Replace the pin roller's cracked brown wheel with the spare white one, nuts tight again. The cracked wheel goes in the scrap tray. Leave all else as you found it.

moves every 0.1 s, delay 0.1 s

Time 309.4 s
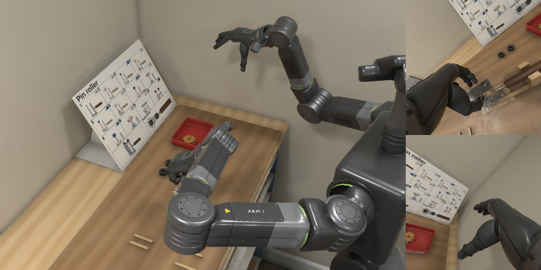C540 R523694582470592524427462557096t515488623i521606624m504606625r487607622l472604602e595726561 L490741486500600500592500461040t515481624i524426625m506425625r490459564l478460558e495682400

L501468504500495500500r500501501l500501501
L498472513500494500500
L493483527500494500500
L489495539500493500500
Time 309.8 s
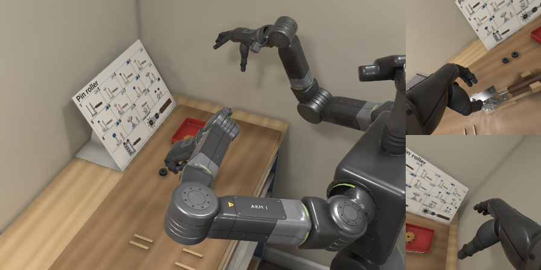C540 R523694582470592524427461557096t515488623i521606624m504606625r487607622l472604602e595726561 L489730488500600500595500468040t515481624i524426625m506425625r490460566l479461559e496676403

L486500548500492501500e502494552
L485501551500492501500
L485501553500492501500
L485502552500492500500
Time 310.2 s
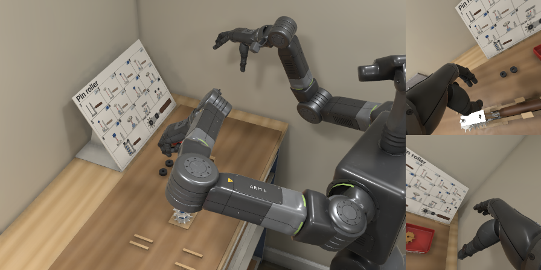C540 R523694583470592524427462557096t515488623i521606624m504606625r487607622l472604602e595726561 L483729507500600500598500478040t515481624i524426625m506425625r490460566l479461560e497674423

L484503553501492501500
L485509550501491501500
L487519545501490501500e521518553
L490531534501490501500e520521545
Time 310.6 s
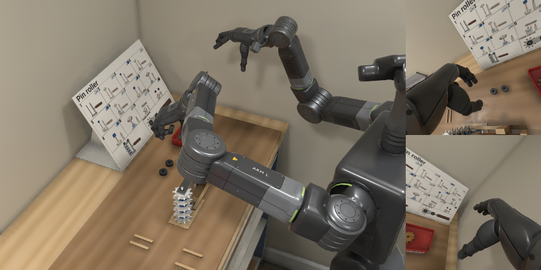C540 R523694583470592524427461557096t515488623i521606624m504606625r487607622l472604602e595726561 L477731528501600499599499490040t515481624i524426625m506425625r490460566l479461560e502678446

L493543519501491501500
L496550507501492501500
L498551501501492501500
L500544499500494501500
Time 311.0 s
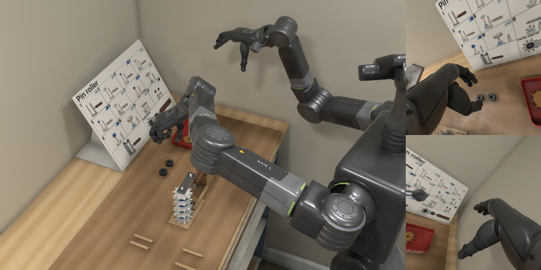C540 R523694583470592524427462557096t515488623i521606624m504606625r487607622l472604602e595726561 L474747538501600500600499503040t515481624i524426625m506425625r490460566l479461560e508688460

L500531498500495501500
L500517498
L501507499
hold
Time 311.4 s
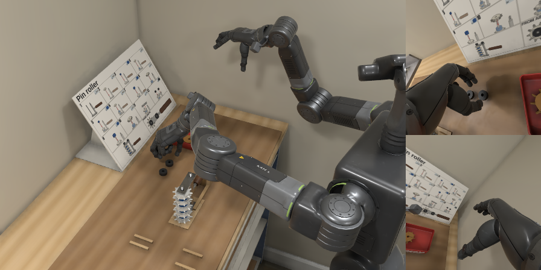C540 R523694583470592524427462557096t515488623i521606624m504606625r487607622l472604602e595726561 L473762538500600500599500510040t515481624i524426625m506425625r490460566l479461560e510697463

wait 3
L500499498
hold
hold
L500499498
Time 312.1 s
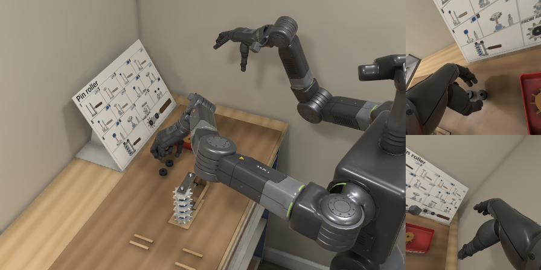C540 R523694583470592524427462557096t515488623i521606624m504606625r487607622l472604602e595726561 L473762538499600500600501510040t515481624i524426625m506425625r490460566l479461560e510697463

hold
hold
hold
L501507499e502503502
L502515499e503506504
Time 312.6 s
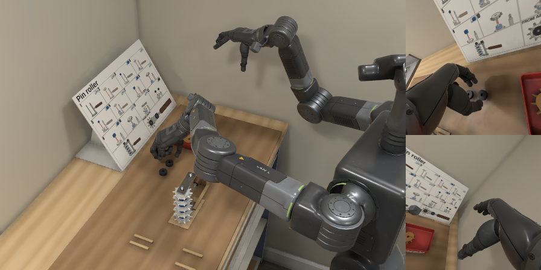C540 R523694583470592524427462557096t515488623i521606624m504606625r487607622l472604602e595726561 L473762538499600500600501510040t515481624i524426625m506425625r490460566l479461560e509697463

L502519499
L501516499
L500510498
L500503498
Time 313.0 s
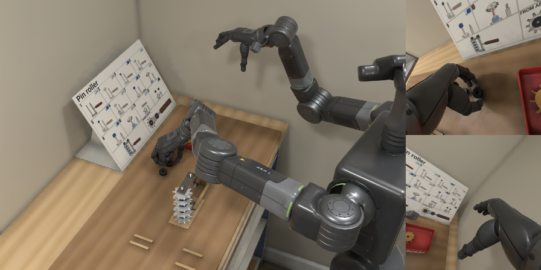C540 R523694583470592524427462557096t515488623i521606624m504606625r487607622l472604602e595726561 L474769538500600500600500510040t515481624i524426625m506425625r490460566l479461560e510700464

hold
hold
Lt500498500i500503500m500503500
Lt500492500i500509500m500509500
Lt500488500i500512500m500512500
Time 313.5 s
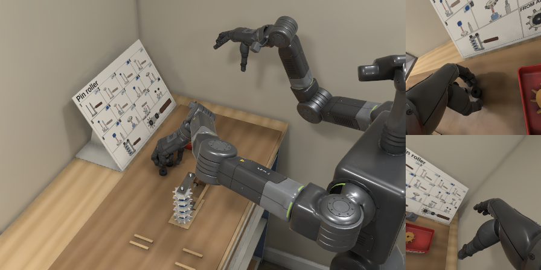C540 R523694583470592524427462557096t515488623i521606624m504606625r487607622l472604602e595726561 L473770538499600500600501510040t515481624i524426625m506426625r490460566l479461560e510701464

Lt500489500i500513500m500512500
Lt500490500i500506500
Lt500500499i500502499m500501499
Lt501492498i499504498m500503498r500500499l500500499
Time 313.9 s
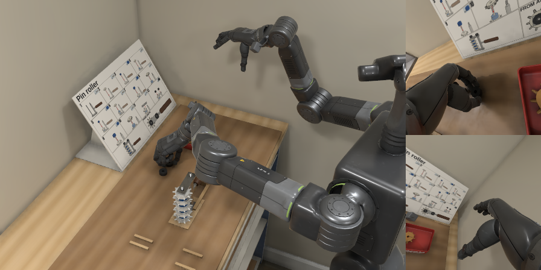C540 R523694583470592524427462557096t515488623i521606624m504606625r487607622l472604602e595726561 L473770538499600500599501510021t515473625i524436626m506437626r490460566l479461560e510701464

Lt502485495i498508497m500506496r500500497l501500497
L500497499t502481494i498509497m500508497
L500488499500499500500i499510497r500500497
L500477499500498500500t502482494i499511497m500508497r500500497l501499497
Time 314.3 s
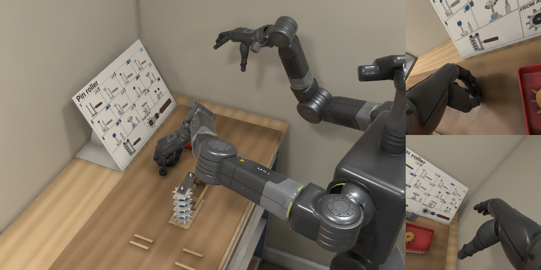C540 R523694583470592524427462557096t515488623i521606624m504606625r487607622l472604602e595726561 L473770538500600500600500510019t515471624i523436625m506438625r490460563l479461557e510701464

L501462499500498500500t502482495
L501450499500497500500r500500497
L501444498500497500500r500500497l500500498e502469500
L502444497500496499500
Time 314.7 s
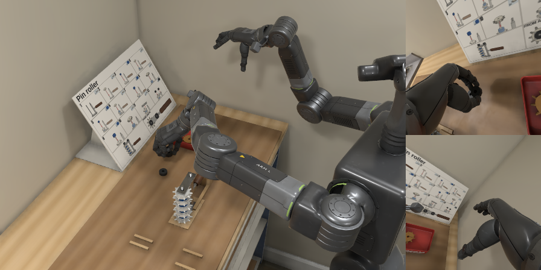C540 R523694583470592524427462557096t515488623i521606624m504606625r487607622l472604602e595726561 L473756538499600500599501513019t515471624i524437626m507438625r490460560l479460554e510694463

L504447489500496500500r500499498l500500498
L509453479500496500500
L514465465500496500500
L518479454500496499500t503482495r499499499l500499499e481480460
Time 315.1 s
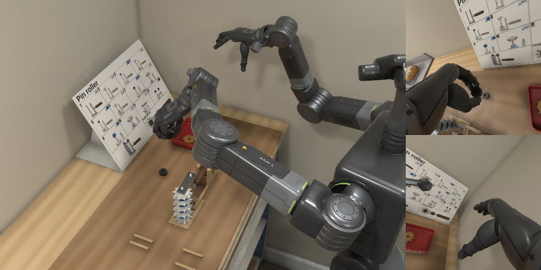C540 R523694583470592524427462557096t515488623i521606624m504606625r487607622l472604602e595726561 L475735534499600500598501519019t515471624i524437626m507438625r491460558l479460552e509682459

L521490447500496499500e481483456
L522494446500496500500
L523496446500496499500r500499499l500499499
L522497448499496499500e490490459
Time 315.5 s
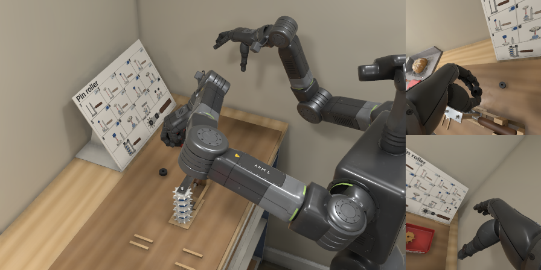C540 R523694583470592524427462557096t515488623i521606624m504606625r487607622l472604602e595726561 L483729515499600501597501524019t515471624i524437626m507438625r490459557l479459552e501674442

L520499452499497499500e496485466
L517503461499497499500e500483473
L512510474e501489484
L506514487499498499500e501495495
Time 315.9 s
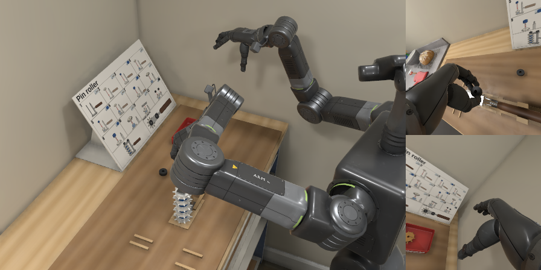C540 R523694582470592524427462557096t515488623i521606624m504606625r487607622l472604602e595726561 L491729496500600501596500528019t515471624i524437626m507438625r490458556l478458551e499669427

L502511495e500501501
L501504499
hold
hold
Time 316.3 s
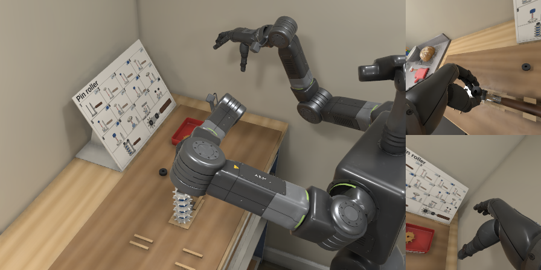C540 R523694583470592524427462557096t515488623i521606624m504606625r487607622l472604602e595726561 L493733493500600500595500530019t515471624i524437626m507438625r490458556l478458551e499668425

hold
L502500499
L503502499500500501500
L502503499
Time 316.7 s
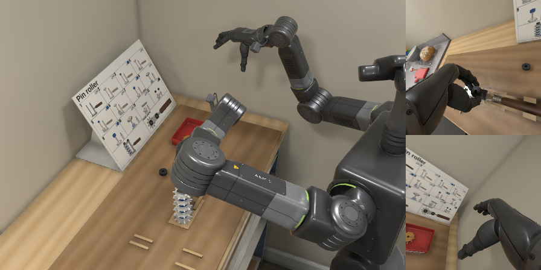C540 R523694582470592524427461557096t515488623i521606624m504606625r487607622l472604602e595726561 L493733493500600500595500530019t515471624i524437626m507438625r490458556l478458551e499668425

L502503500
L501502500t504482494r500499499
L501502499
hold
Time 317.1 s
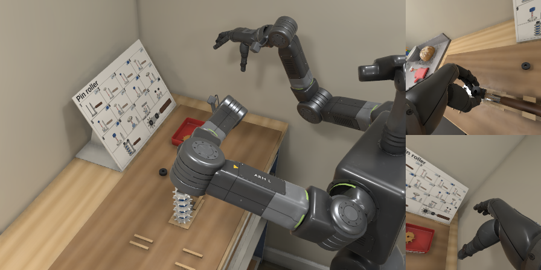C540 R523694583470592524427462557096t515488623i521606624m504606625r487607622l472604602e595726561 L493735493500600500595500530019t515471624i524437626m507438625r490458556l478458551e499669426

hold
hold
L501500500
L501502500
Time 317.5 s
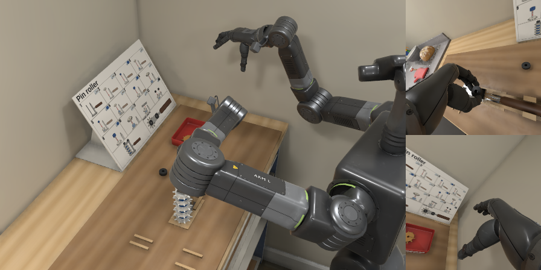C540 R523694583470592524427462557096t515488623i521606624m504606625r487607622l472604602e595726561 L493735493500600500595500530019t517471624i525436626m507438625r490457556l478458551e499669426

L501502500
L501502499500502500500
L501501499501514500500t501482494i498512496
L501500499501528500500
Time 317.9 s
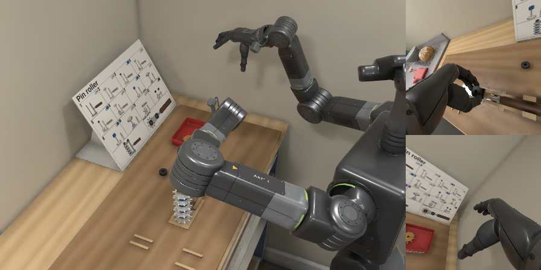C540 R523694583470592524427462557096t515488623i521606624m504606625r487607622l472604602e595726561 L493737493500600500596500527019t517471624i524436626m507438625r490457556l478458551e498670426

L501499499500541500500e496502463
L501499499500549500500
L501499499500553500500
L501499499500554500500e500514450
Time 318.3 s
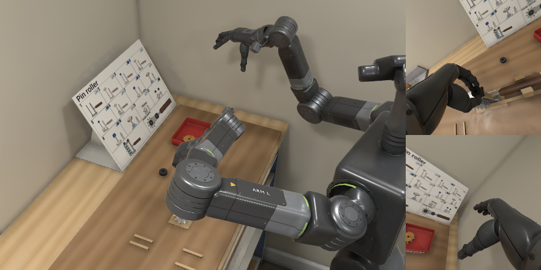C540 R523694582470592524427462557096t515488623i521606624m504606625r487607622l472604602e595726561 L493737493500600500595500469019t516471624i525436626m507438625r490457556l478458551e497671412

L501499499500553500500
L501499499500550500500e504508466
L501499500501545500500
L501499500501542500500
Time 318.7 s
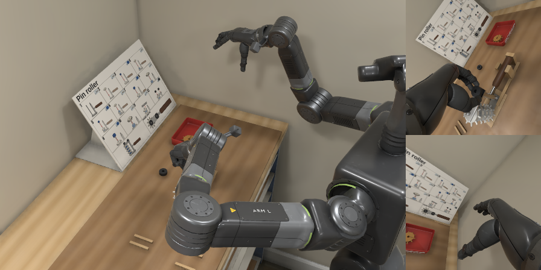C540 R523694582470592524427462557096t515488623i521606624m504606625r487607622l472604602e595726561 L493737493499600499550500413019t516471624i525436626m507438625r490457556l478458551e497676395

L501499500500539499500
L500499500500540499500e496519499
L500499500500541500500
L501499499500544500500i497512496m499507498
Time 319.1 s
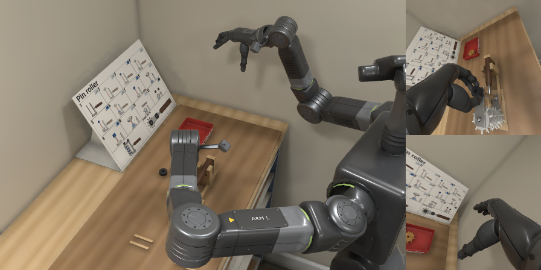C540 R523694583470592524427462557096t515488623i521606624m504606625r487607622l472604602e595726561 L493737493500600500496500400019t516471624i525436626m507438625r490457556l478458551e497681391

L501499499500547500500
L501500499500551499500
L501500499499554499500
L501499499499555500500e495507552
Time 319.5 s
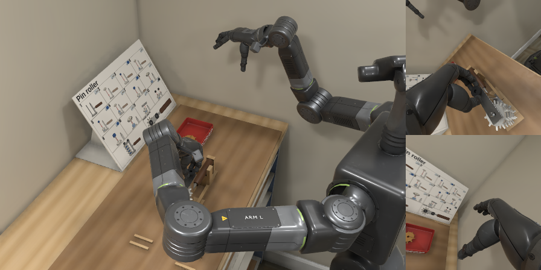C540 R523694583470592524427462557096t515488623i521606624m504606625r487607622l472604602e595726561 L493737493500600501435500424019t516470624i524436626m506438626r490457556l478458551e494689400

L501499500499555500500
L502499499500553500500e502499554
L502500499500546500500
L501499499500535501500
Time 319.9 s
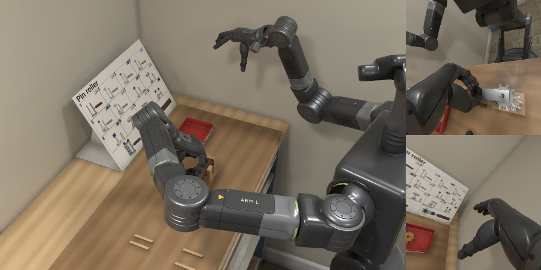C540 R523694583470592524427462557096t515488623i521606624m504606625r487607622l472604602e595726561 L493737493501600501401501489019t516471624i523436626m506438626r490457556l478458551e493691420

L501499499499519501500t501483495
hold
hold
Lt501484496i499511497
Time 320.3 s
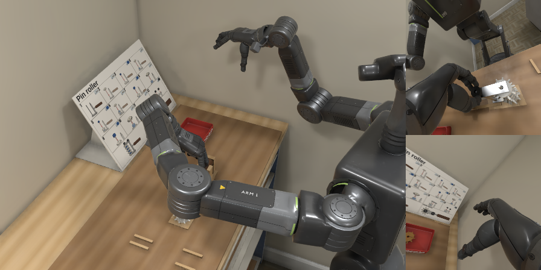C540 R523694583470592524427462557096t515488623i521606624m504606625r487607622l472604602e595726561 L493737493500600500401500513019t515471624i523436626m506438625r490457556l478458551e494691429

L501499498500499500500t500493498i500505499m500503499
L501499498500498500500t501500500i500499500m500499500
L501499498500496500500t501501500
L501499498500485500500t501501500i499498500m500498500
